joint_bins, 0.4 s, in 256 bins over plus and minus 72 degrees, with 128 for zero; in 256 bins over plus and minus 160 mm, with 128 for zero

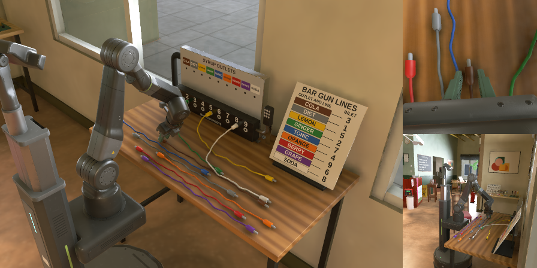R joints -3 29 100 37 55 -109, 452 81 27, 0 50 -87, 100 -1 0, 27. Torso joints 334. Base. Camera -513 -1095 1061, 59 58 -56, 70 -72 0

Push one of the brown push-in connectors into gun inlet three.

128 129 128 129 127 127 63 128 128 128 128
